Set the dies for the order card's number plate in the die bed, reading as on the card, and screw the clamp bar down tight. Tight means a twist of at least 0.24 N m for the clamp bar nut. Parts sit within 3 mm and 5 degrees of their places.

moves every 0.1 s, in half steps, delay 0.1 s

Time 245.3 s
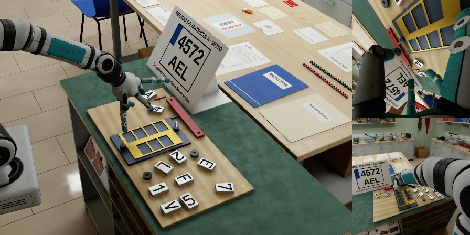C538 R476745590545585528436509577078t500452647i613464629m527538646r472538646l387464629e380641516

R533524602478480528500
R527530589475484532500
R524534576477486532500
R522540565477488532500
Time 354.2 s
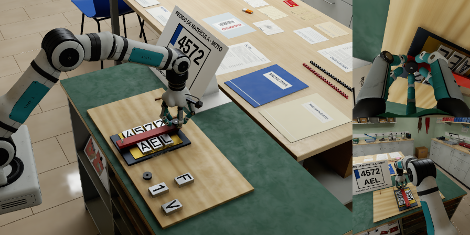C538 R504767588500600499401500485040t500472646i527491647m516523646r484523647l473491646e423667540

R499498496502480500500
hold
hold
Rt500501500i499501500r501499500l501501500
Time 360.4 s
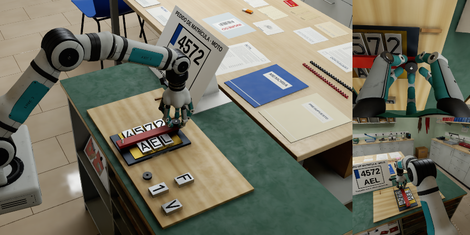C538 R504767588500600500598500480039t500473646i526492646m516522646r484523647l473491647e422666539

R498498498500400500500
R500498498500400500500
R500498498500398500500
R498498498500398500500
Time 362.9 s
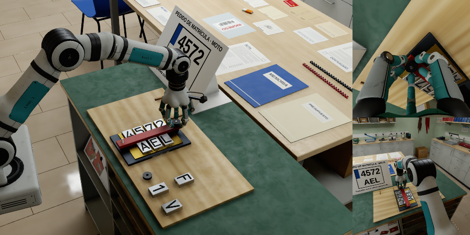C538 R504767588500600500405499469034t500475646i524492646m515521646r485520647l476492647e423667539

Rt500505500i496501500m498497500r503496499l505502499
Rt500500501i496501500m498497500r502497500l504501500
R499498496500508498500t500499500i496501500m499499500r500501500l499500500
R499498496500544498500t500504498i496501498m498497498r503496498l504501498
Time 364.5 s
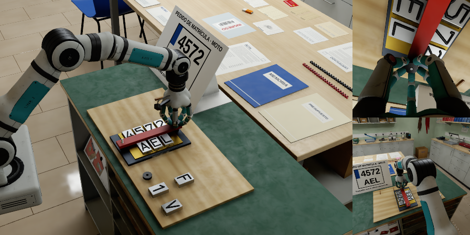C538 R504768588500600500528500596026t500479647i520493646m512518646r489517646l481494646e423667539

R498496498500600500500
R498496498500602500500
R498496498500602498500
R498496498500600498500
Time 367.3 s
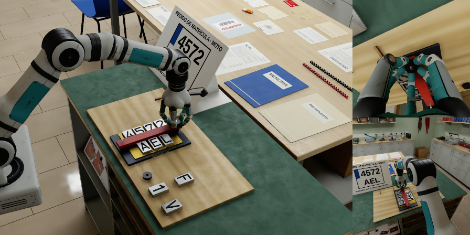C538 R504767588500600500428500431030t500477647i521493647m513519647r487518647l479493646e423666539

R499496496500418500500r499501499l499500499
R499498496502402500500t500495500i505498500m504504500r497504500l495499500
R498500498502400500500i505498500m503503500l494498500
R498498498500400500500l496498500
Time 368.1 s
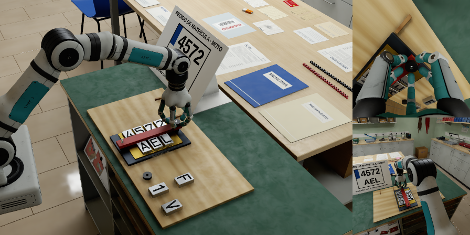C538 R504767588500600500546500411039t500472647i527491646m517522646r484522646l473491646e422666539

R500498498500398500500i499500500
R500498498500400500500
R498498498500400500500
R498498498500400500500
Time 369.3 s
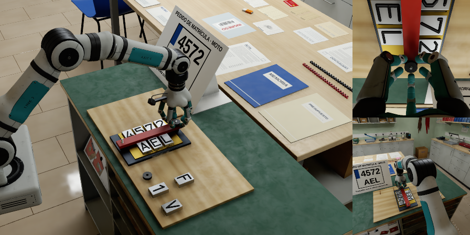C538 R504767588500600500524500597040t500472647i526491646m516523647r484523646l473491647e422666539

R498498498500400500500
R498498498500400500500
R498498498500406500500
R498498498500444500500
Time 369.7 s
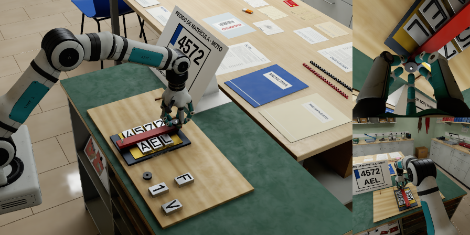C538 R504767588500600500449500586040t500472647i526491646m516523647r484523646l473491647e423666539

R498498498500482500500
hold
hold
R500500498t500502500m499498500r501499500l502501500
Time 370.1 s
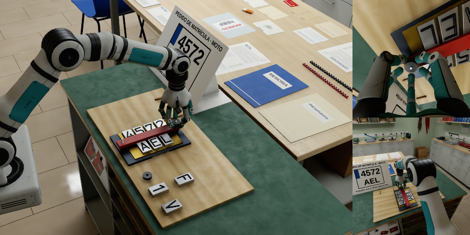C538 R504767588500600499436500577040t500472647i526491646m516523647r484523646l473491647e423666539

R501502496t500505500i496501500m497495500r503496500l505502500
Rt500505500i493502501r505493501l505502500
Rt500505500m496495500r503496500l505502500
R498498498t500505500m496495500r503496500l505502500
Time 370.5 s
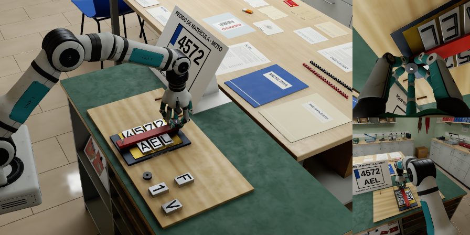C538 R504768588500600499436500577030t500477647i521493647m514519647r487518648l478493647e423667539

R498498498502502500500t500504498i494502497m496495497r504494496l506502497
R498498498502512500500t500513492i482506488m488484488r513482488l518506489
R498500498500526500500t500521486i472510480m482475479r519474479l528509480
R498498498500532498500t500523485i471510478m481474477r519472477l530509478
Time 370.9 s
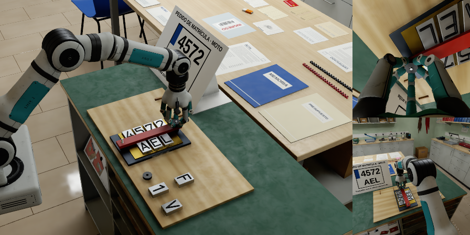C538 R504768588500600500444500583025t500479646i518493646m512516646r489517646l481494646e423667539

R498496498500532498500t500523486i471511478m481474477r518471476l530509478
R498496498500530500500i471512478m480475477l531508478
R500496498500534500500i472513479
R500494498500558500500l531507478
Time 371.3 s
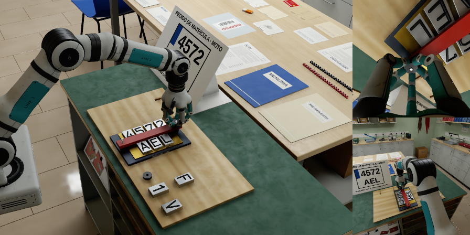C538 R504768588500600500466500594024t500480645i518492645m512515646r490517646l481495645e423666539

R498494498500578500500
R498496498500566500500i472514479
R498494498500544500500t500523486r516470477
R498494498500532500500
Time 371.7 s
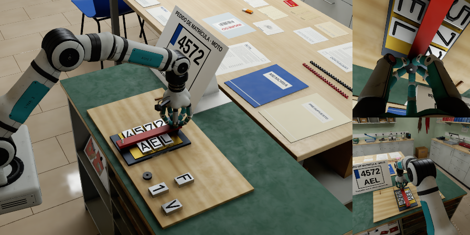C538 R504768588500600500513500599024t500480645i518493645m512516646r490517646l481495645e423666539

R500496498500530500500
R500494498500532500500
R498494498500536500500i472514479r516470476l531507478
R498496498500558500500
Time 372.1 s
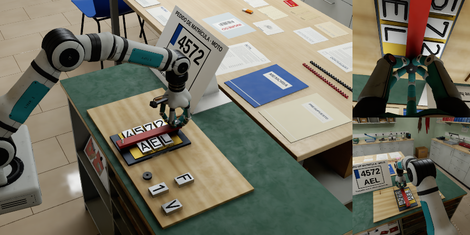C538 R504768588500600500538500592024t500480646i518493645m512516646r489517646l481494645e423667539

R500494498500582500500
R501494496500592500500
R499494496502594500500
R499494496502594498500i472514479r515469476
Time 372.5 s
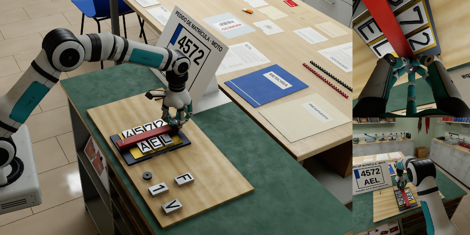C538 R504768588500600500582500557024t500480646i518493645m512516646r489517646l481494645e423667540

R498494498500594500500
R498494498500594500500
R499494496500590500500
R499494496500570500500t500523485i472511479m484472478r518471476l530511478
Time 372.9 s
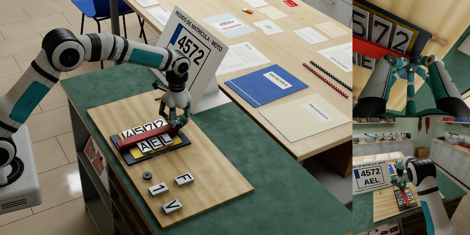C538 R504768588500600500598500480024t500480646i519497645m509518645r486514646l483491645e423667539

R498494498500550500500t500521487i474508482m487473481r518475479l526513481
R498494498500542500500t500523485i471508479m486471478r520473476l528515478
R498494498500540500500
R498494498500538498500i470510479
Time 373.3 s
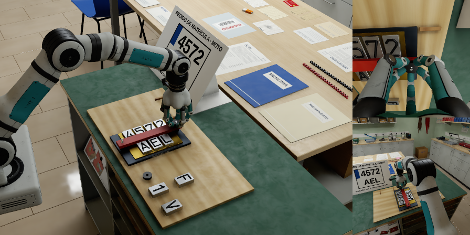C538 R504768588500600499585500448024t500479646i519494645m512516646r489516646l482494645e423667540

R498494498500538498500i471511479m483472477r517471476l529511478
R498494498502540500500
R498494498502540500500i472515479r514468476l531507478
R498494498500538500500i473517479m479476477r512467476l531504478
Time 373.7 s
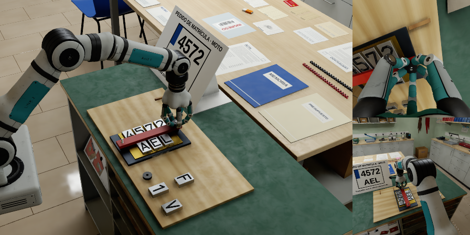C538 R504768588500600500566500425024t500480645i517490645m515513645r493519646l481498645e423666539

R498494498500538500500t500522486i474519479m477477478r510466476l532502478
R498494498500540500500
R498494498500540500500i474521479m476478478r508465476l532500478
R498494498500540500500
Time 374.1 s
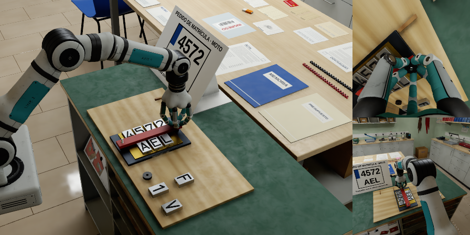C538 R504768588500600500542500409024t500480645i517489645m515513645r493519646l481498645e423667539

R498494498500540500500i475523479m475479478r507464476l533498478
R498494498500540500500
R498494498500542500500i476524478m475480478r506463475l533497477
R498494498500542498500i476525478m474480478l534496477
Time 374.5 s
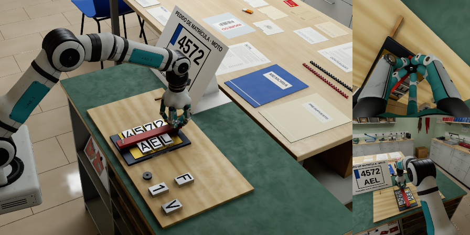C538 R504768588500600500513500401024t500480645i517489645m515512645r493519646l481498645e423667539

R498494498500540498500
R500494498500530500500i476527478m472481478l534494478
R501494496500520500500m471481477r517473478l533493478
R501494496500518500500i476528478m470481477l534492478
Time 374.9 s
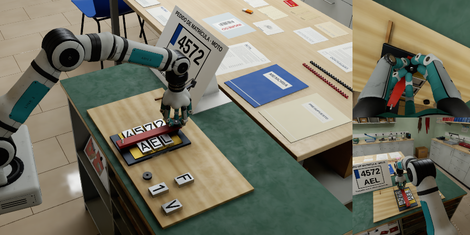C538 R504768588500600500493500400024t500481645i517489645m516513646r484511645l481498645e423667540

R501494496500518500500m470482476r519474477l534491477
R501494496502518500500
R501494496502518500500i476529477m468482476r519474477l534490477
R501494496500518500500
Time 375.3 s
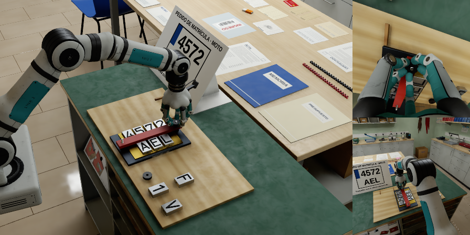C538 R504768588500600500483500402023t500481645i517489646m516513646r485512645l482497645e423667539

R501494496500518500500t500521487i476530477m467483476r520474477l534489477
R498498498500498500500
Ri476530476m466483474r521474476l535487476
hold
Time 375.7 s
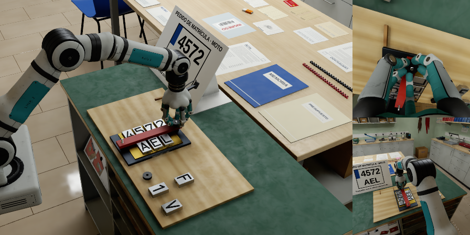C538 R504768588500600500483500401023t500482645i518490646m515515646r485512645l482495645e423667540

Rt500520487r522475476
hold
Rt500516491i479524482m473483480r519480483l529492482
Rt500506497i491506495m490492494r508491494l507505496
Rt500499500i502499501m502499500r502498499l491512504
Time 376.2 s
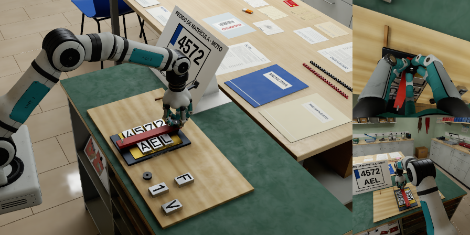C538 R504768589500600500483500401024t500483644i516492645m512517646r483514646l491482641e423667540

Rt500498500i503499501m502499500r502499499l491511504
Rm501500500r501499499l493509502
Rt500499500i502501500l496505500
Rt500498500i503501499m500502499r499501499l496503499
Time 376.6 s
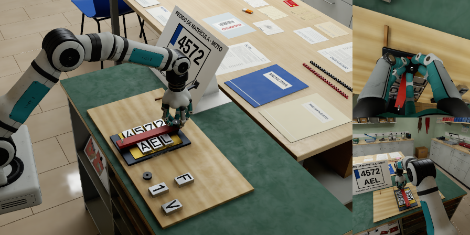C538 R504768588500600500481500402028t500480645i519489646m516517647r483515646l482490646e423667540

Rt500495500i505500499m501504499r498503499l495503500
Rl495502500
Rt500498500i503500500r499502500l497501500
Rt500499501i502501501m501502501r500503501l498499501
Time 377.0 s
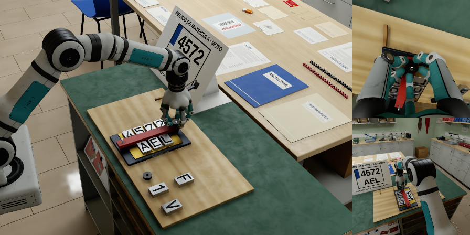C538 R504768588499600500481500402034t500475645i523489645m517520646r482517645l477494645e423667540

Rt500499501i502502501m500502501r501504501l499498501
Rt500498501i502502501r501504501l499498501
Rt500498501m499501500r501503501l499498501
hold
R498496498t500498500i502500500m500502500r500503500l498499500
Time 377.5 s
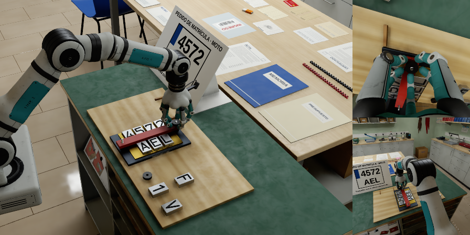C538 R504768588499600500481500402039t500473646i526491647m517522647r483521646l474492647e423667540

R498484498t500495500i505499500m503504500r497506500l495498500
R499470496502498498500t500494500i506499500m503505500l494498500
R493466484506486491500i504499500
R486470469508472479500
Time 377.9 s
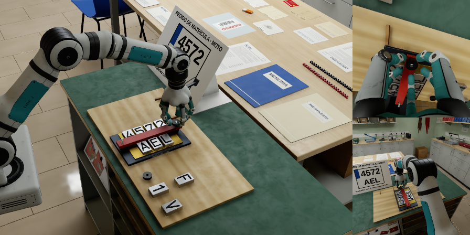C538 R503764587502600502486502401050t500467646i531490647m519526647r481527646l469490647e420663537

R479476453510456469500
R473484442509444463500
R470490435502436458500
R469492429495432454500
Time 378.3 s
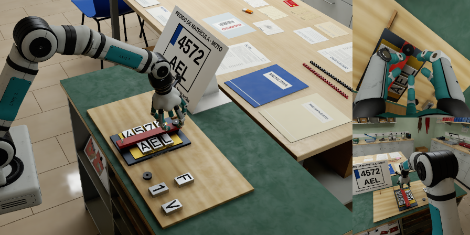C538 R499760576527595514528506404051t500466646i532490647m520527647r480527646l468489647e404650526

R468494426486430458500
R468496424476430465500
R468500426468430475500
R470502425460430486500
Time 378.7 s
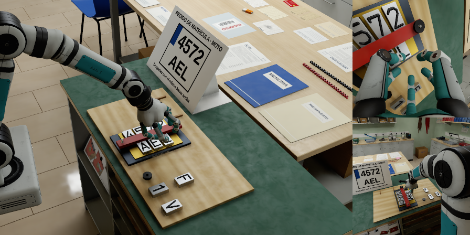C538 R492759560543589519572480433051t500466646i532490647m520527647r480527646l468489647e390643516

R472504425458430496500
R473506430460432506500
R474508434460434515500
R476512434464434526500
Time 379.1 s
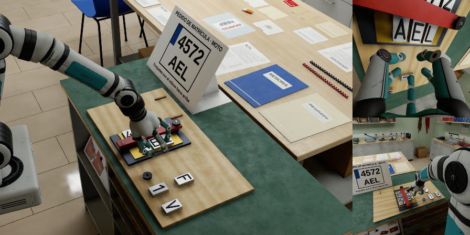C538 R487761546535593512592468480051t500466646i532490647m520527647r480527646l468489647e387642513

R478516435467434532500
R481520441475440534500
R483524450483448533500
R487526465489462524500
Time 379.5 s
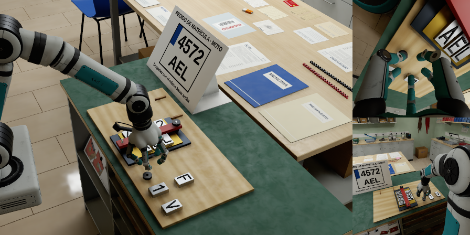C538 R482766531506600502593493535051t500466646i532490647m520527647r480527646l468489647e396645513

R492526480495478513500
R496518491499492506500
R497508495500498502500
hold
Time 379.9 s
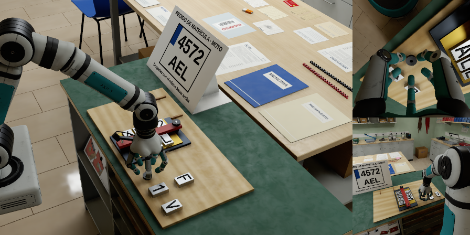C538 R480770528500600500590500544051t500466646i532490647m520527647r480527646l468489647e400646513

hold
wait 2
R498514500t500501500i499500500m500499500l501501500
R498528500500498500500t500504500i496501500m497496500r502497500l505502500
R498532498t500508500i492502500m495494500r505494500l508503500
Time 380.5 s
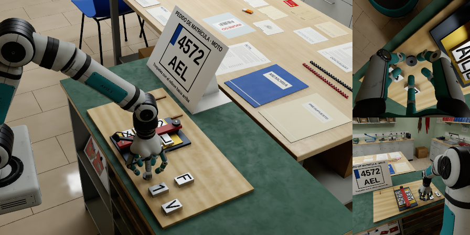C538 R480772528500600500589500545051t500467646i531490647m520527647r480527646l468490647e402647513

R498528498t500510500i490503500m494492500r506491500l510503500
R498518498t500511500i490503500m494491500r507490500
Rt500505500i495502500m497495500r503496500l506502500
Rt500504500i496502500m497496500r503496500l505502500
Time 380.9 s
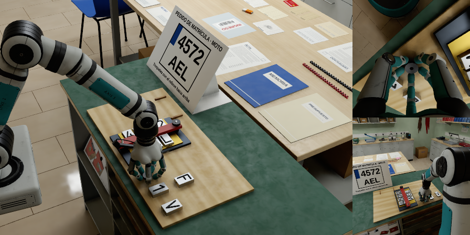C538 R480778528500600500589500546029t500478647i521493647m513519647r486519647l478493647e405648514

Rt500504498i494502497m496495497r504495497l506502497
Rt500509495i487504493m492489493r508489493l512504493
Rt500513493i483506489m489485489r511485489l516505490
Ri484506490
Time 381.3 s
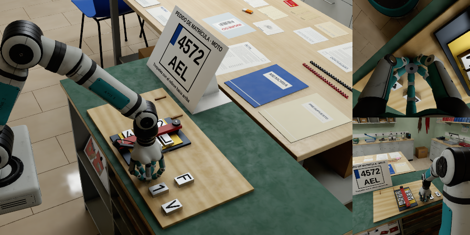C538 R480778528500600500589500545027t500479646i519493646m512517647r487517647l481494646e405648514

R498494500
R498482500m491486491
R498468500
R498452502500492500500
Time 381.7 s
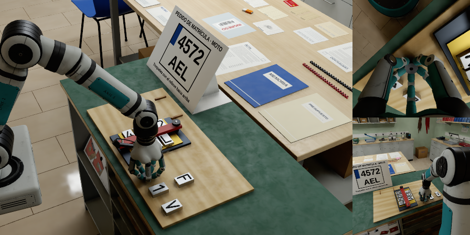C538 R480776528500600500589500545026t500479646i519493646m512517646r487517646l481494646e404648514

R493442507500478500500
R484444519500450500500
R475452532500424500500
R470462537500412502500
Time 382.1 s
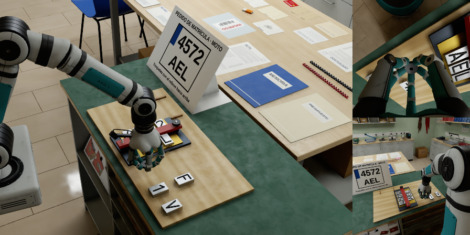C538 R478764532500600500573500568026t500479646i519493646m512517646r487517646l481494646e394644513

R470470537500408502500
R470478537500408500500
R470482537500408500500
R470486537500408500500
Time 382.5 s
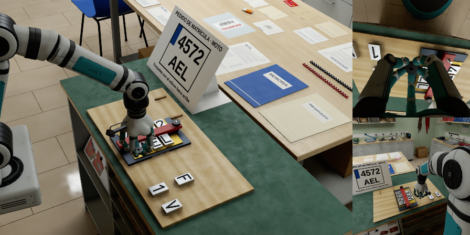C538 R471758540500600499511501599026t500479646i519493646m512517646r488517646l481494646e388642514

R471488535502408500500t500512493i485507491r509485491
R471490535502406500500
R470492537500406500500
R470496537500408500500
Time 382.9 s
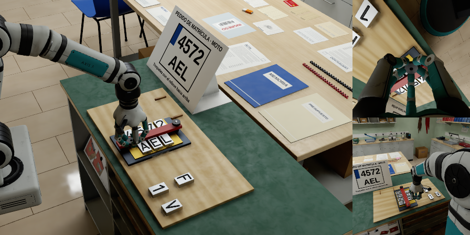C538 R465755549501600500443501582026t500479646i519493646m512517646r487517646l481494646e383642514

R470498537500408502500
R472500537500408502500
R473502535502408500500
R473504531502416500500
